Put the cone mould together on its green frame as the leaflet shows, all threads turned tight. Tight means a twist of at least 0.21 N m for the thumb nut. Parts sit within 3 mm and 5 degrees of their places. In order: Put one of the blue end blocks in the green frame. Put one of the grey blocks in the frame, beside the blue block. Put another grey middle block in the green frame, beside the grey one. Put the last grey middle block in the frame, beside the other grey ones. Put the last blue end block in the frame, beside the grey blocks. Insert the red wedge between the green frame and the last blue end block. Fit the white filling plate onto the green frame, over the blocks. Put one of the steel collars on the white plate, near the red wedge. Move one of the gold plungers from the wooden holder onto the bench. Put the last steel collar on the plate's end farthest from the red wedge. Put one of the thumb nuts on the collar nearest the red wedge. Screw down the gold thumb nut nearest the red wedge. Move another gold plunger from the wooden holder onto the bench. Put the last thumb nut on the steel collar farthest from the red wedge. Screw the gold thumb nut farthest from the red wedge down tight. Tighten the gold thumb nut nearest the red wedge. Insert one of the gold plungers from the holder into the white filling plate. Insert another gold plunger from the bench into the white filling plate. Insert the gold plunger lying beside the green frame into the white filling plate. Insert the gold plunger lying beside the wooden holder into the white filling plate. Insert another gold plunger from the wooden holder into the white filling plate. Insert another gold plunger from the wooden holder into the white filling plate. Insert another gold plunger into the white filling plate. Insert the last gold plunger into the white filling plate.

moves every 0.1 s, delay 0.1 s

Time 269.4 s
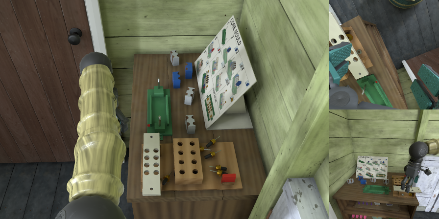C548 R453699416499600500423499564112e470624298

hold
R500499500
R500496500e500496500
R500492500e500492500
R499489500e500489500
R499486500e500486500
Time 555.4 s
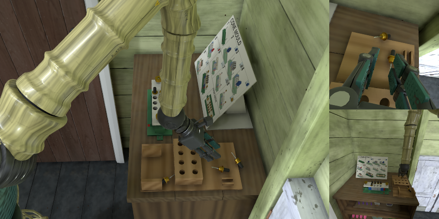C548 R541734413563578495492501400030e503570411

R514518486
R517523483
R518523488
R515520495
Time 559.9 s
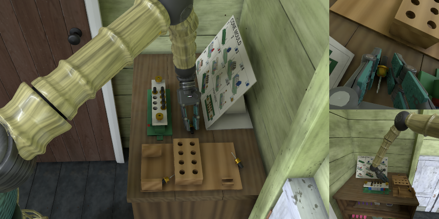C548 R526750457510578438401500483028e502603432

hold
R499499500
R498495504
R498490508
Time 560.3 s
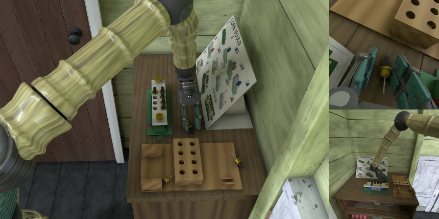C548 R526749457510578438401500483036e502603432

R498486509503500500500
R498485507508500501500
R501486499516500503500e520471467
R504488490523500505500e531465448
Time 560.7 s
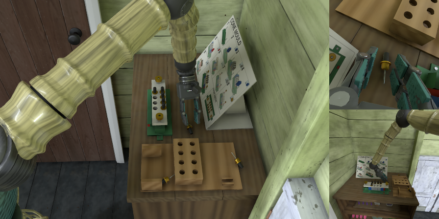C548 R526744460510583445401500483036e502598430

R505489485528500506500e536463434
R503489485531500506500
R501490489530500506500
R500491492527499506500
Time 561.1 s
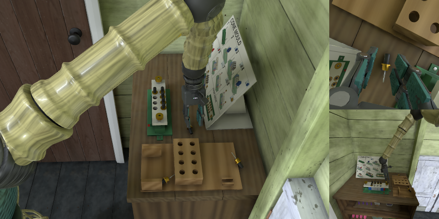C548 R527740454503599483402500483036e515583405

R501494495520499504500
R501496497513500503500
R500498500506500502500
hold
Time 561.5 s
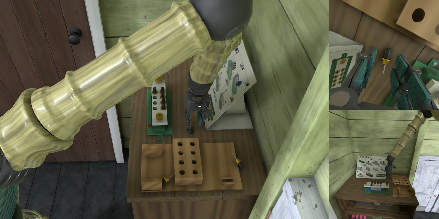C548 R528737452498600510402500482036e523579384

hold
R499506495500498500489
R498513490500495500500
R498520487500494500500e505512501
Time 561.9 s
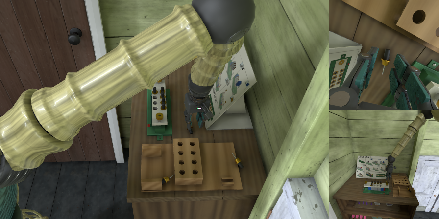C548 R528739451498599510402500480026e525580382

R499524488500494500500e505514504
R499524493e504515508
R498521499e501513513
R498515502e500511511
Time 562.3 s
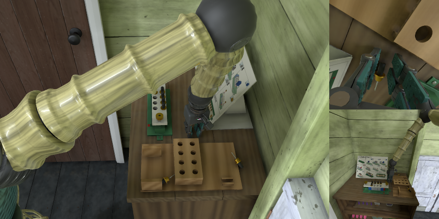C548 R527749447497599510404499473025e527586384

R499509502e500507507
R500504500e500503503
Re500501501
hold
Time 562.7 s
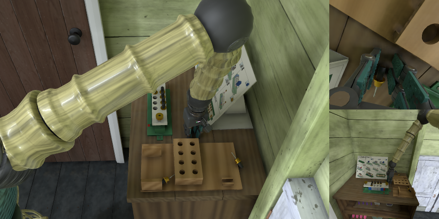C548 R527752448497599510404500473025e526589387

hold
R500502500500500500490
R499502500501500500490
R499502500501500500490
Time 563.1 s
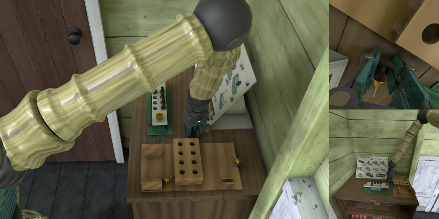C548 R527752448498600510404500473021e526588388

R500501500500500500493
hold
hold
R500500500
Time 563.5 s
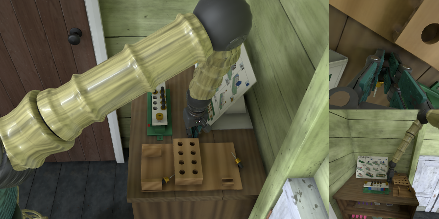C548 R527752448497599510404500473012e526588388

R501493499
R500484499501499499500e499488490
R498472500503492494500e486470501
R497465501505486489500e469455519
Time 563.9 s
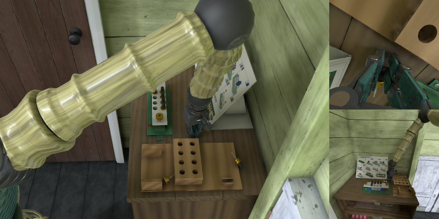C548 R527748448499599511404502472012e526586386

R495472503505487489500e461458533
R492486503503491492500e466474534
R493493502501493493500e484489515
R497494502501494494500e503497492
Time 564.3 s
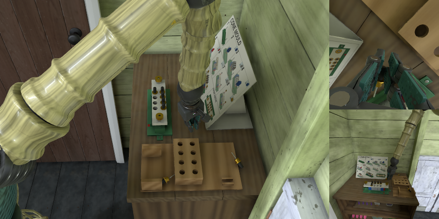C548 R525738448511598517412517456012e512570397

R499493502503495494500e514502478
R497492503503495494500
R494492506503494494500
R494492505503494493500
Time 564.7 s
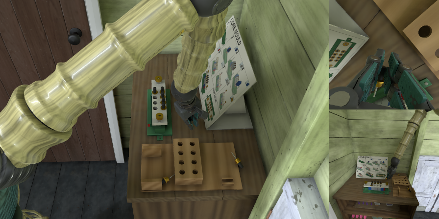C548 R524736449518596521418526450012e515570391

R495491505503494493500
R490486508504489487500
R481479516505483477500
R472472524505479469500e496504516
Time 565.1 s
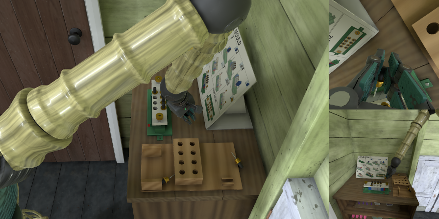C548 R521731452530591529431541440012e521573381

R467469527504479465500e478497546
R465472528502481465500
R467477526500484467500
R470481523498487469500
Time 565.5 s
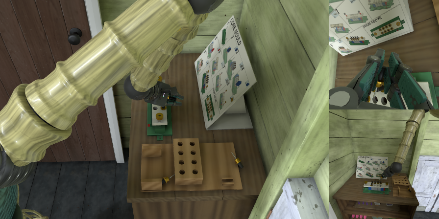C548 R508719464559568544478566428012e514573397

R474485520497489469500
R476487519496491469500
R476490519494493469500
R477493518493494468500e432523563
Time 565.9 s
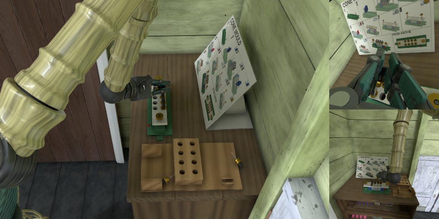C548 R498712473575540552519562424012e490574427

R479496516492496467500e432531558
R483502514489498465500e431540554
R485508513487499463500e431549550
R489513509485501465500e441552540
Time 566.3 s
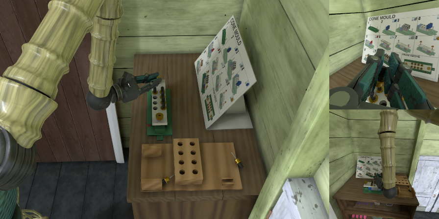C548 R490711480584508553548533419012e462585452

R493517504486503471500e450549530
R497523500490503483500e463542520
R499527499495501493500
R500525499498501498500
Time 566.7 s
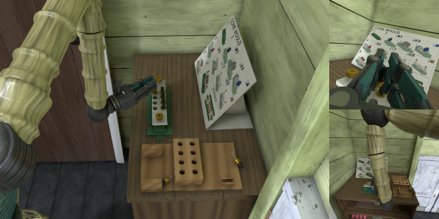C548 R487719482585488552552501415012e441605466

R500520500
R500511500
hold
hold
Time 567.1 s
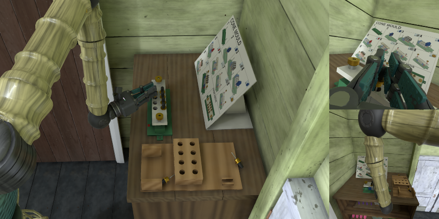C548 R487726482585488551552500414012e440614468

hold
hold
R501500500
hold
hold
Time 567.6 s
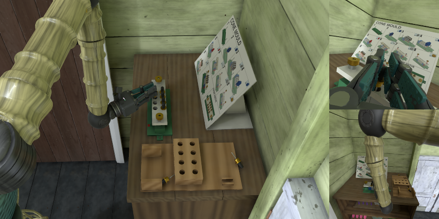C548 R487726482585488551552500414012e440614468

hold
R500501500
R501503500
R501504500
R500504500
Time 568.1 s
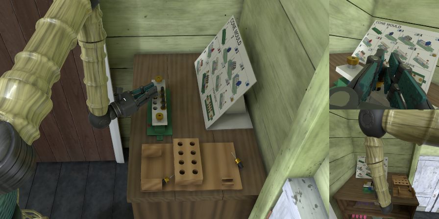C548 R488727482585488551552500414012e440615468

R500505500
R500505500
R500505500e504507500
R500505500
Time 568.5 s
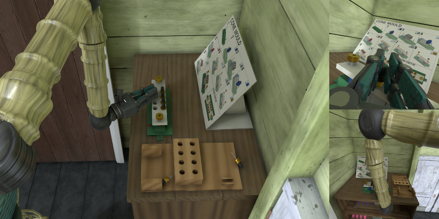C548 R488729482585488551552500414012e440617468

R500505499
R500505500
R500504500
hold
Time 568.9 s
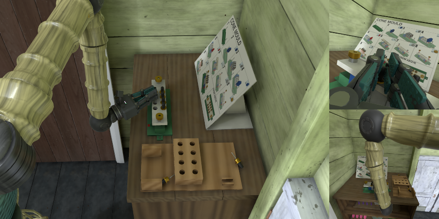C548 R488731482585488551552500414012e441619468

hold
R500500500500500500500
hold
hold
hold
R500500500500500500518
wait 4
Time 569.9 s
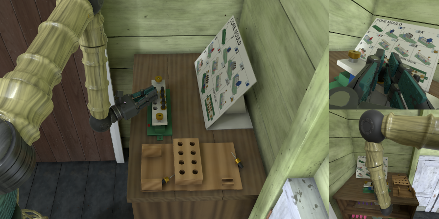C548 R488731482585487551552500414012e440620469

hold
hold
hold
R498500498
R492500494
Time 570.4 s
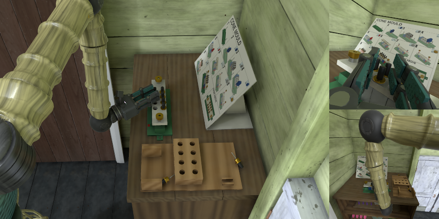C548 R488731482585487551552500414030e440620469

R487498490501500503500
R488493487501502509500e491481499
R499486484502505516500e499461494
R515476479502509522500e525438482
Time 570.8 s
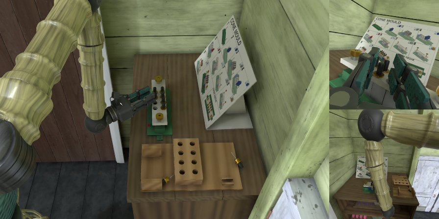C548 R484730478586492550551504414030e438617469

R530471475501512527500e547422468
R540475472500513528500e555422458
R544481471500514527500
R546490470500515526500
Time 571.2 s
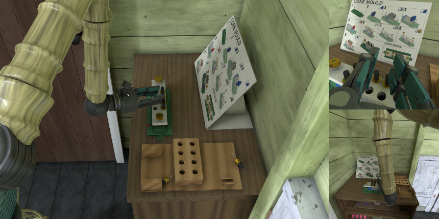C548 R494720468590523537532521408030e454588457

R548498469500516526500e571456436
R551506467499518525500e570469434
R552512467499519525500e564479434
R553516467498521524500e555488440
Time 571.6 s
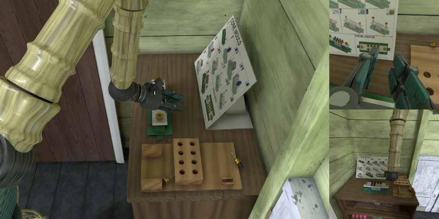C548 R515719454581556516500529404030e482569431

R552518467498522522500e546496448
R550518469498522521500e536502459
R547518471497522519500e531507467
R545516474497523517500e533514467
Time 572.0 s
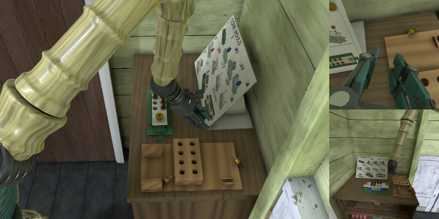C548 R537727439559581493461520410030e503567408

R542515476496525516500e539523462
R536513479496525514500
R524509485498520509500e523521478
R511505492499514505500e510512491
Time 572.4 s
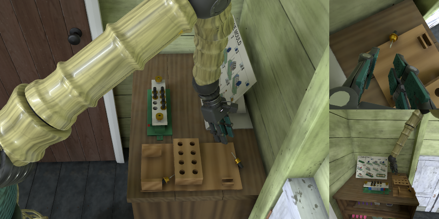C548 R555734429531591473429504430030e518575392

R502500498499507501500e503504498
hold
R497497500500500499500
hold
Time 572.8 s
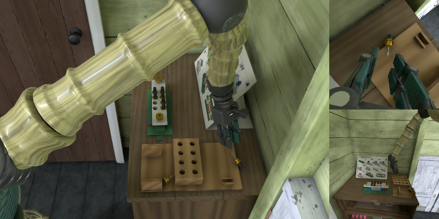C548 R558735427523592469420500440030e520578390

R500500498500500500486
R504503494500498500500
R508506488500497500500
R508507484501496500500
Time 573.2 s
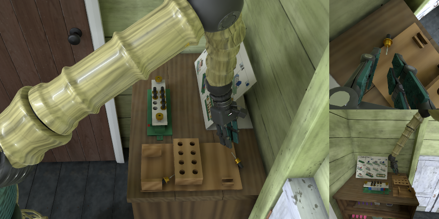C548 R558735426524592469421500439017e521578389

R508508482501496500500
R507514485500497500500
R506519491
R505517495
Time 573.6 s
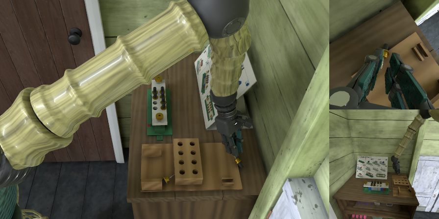C548 R562740419525592471424500435016e523580387

R503510497e504508500
R500503498
R498500499
hold
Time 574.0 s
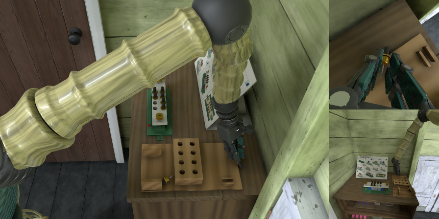C548 R564745417525592471424500435016e525584387

hold
hold
hold
hold
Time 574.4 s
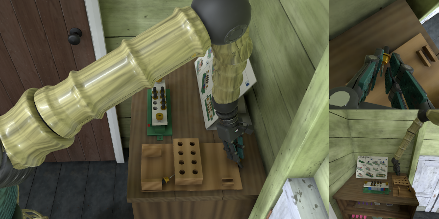C548 R563745418525592471424500435016e525584388

R498498500
hold
hold
R500500500500500500484
